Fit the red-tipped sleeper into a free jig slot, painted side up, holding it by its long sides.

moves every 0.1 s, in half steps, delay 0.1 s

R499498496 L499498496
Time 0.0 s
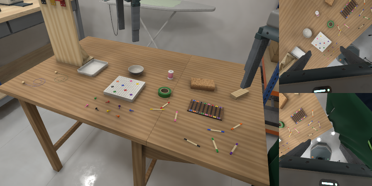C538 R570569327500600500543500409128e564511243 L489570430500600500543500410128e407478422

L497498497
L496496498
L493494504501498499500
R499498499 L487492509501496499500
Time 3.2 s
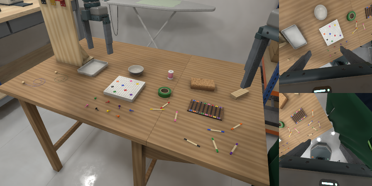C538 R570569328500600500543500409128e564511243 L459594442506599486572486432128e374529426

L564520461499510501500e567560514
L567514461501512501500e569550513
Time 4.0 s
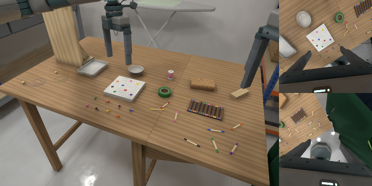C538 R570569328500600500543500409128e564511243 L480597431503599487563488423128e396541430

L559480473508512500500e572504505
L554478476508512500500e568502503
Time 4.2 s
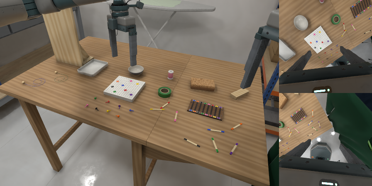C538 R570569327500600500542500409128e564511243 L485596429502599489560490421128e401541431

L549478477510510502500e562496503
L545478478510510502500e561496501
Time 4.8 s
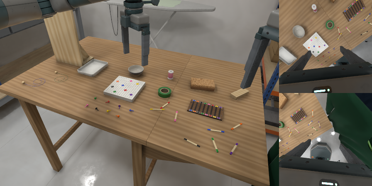C538 R570569327500600500543500409128e564511243 L496592425500600496554497416128e413539431

L520484490e531496499
L515488492e526498498
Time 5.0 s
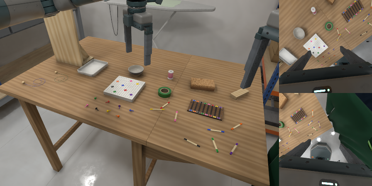C538 R570569327500600500543500409128e564511243 L498591424500600498553499415128e415539431

L509490495503502500500e516496499
hold
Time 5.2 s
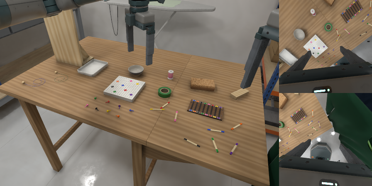C538 R570569327500600500543500409128e564511243 L500590424500600499552499415128e416538431

hold
hold
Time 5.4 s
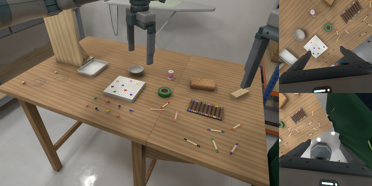C538 R570569328500600500543500409128e564511243 L500589424500600500552500414128e417538431

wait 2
L499496496
L497494494
hold
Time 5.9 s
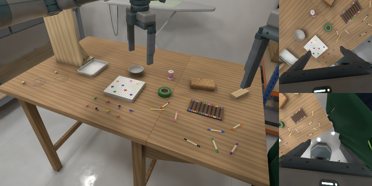C538 R570569328500600500543500409128e564511243 L500589424500600500552500414128e417538431

hold
hold
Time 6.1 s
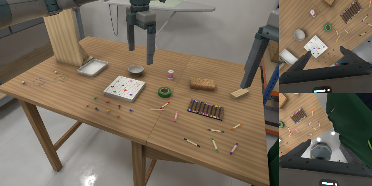C538 R570569327500600500543500409128e564511243 L500589424500600500552500414128e417538431

L521518484501496499481
L542542472503492494462
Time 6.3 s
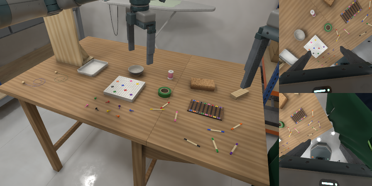C538 R570569327500600500543500409128e564511243 L500589423500600500552500415126e417538431

L566570459505486493500
L577586454506484492477
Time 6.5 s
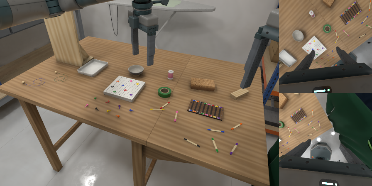C538 R570569327500600500542500409128e564511243 L505594421501600501555500416090e421541430

L580598451508482490500
L579608453508480490481
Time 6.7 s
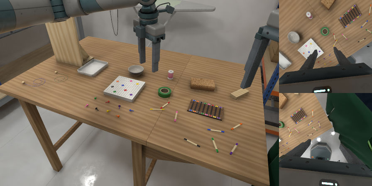C538 R570569327500600500542500409128e564511243 L512602417503600503559500419072e426545429

L573614455508480490500
L567616461508480490485
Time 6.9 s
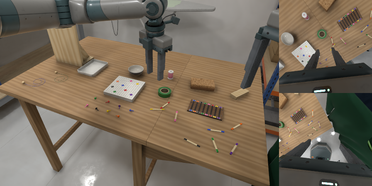C538 R570569327500600500543500409128e564511243 L518611414505600505563501423053e431550427

L554614467508482490500
L541606474506486492500e532554473
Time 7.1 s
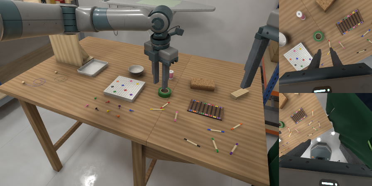C538 R570569328500600500543500409128e564511243 L523621411507599507567501426038e435556424

L529590482505490493500e524544478
L520572487
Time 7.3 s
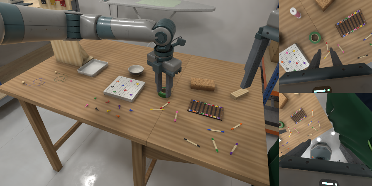C538 R570569327500600500543500409128e564511243 L526629409508599509570500428038e437559423

L510546491
hold
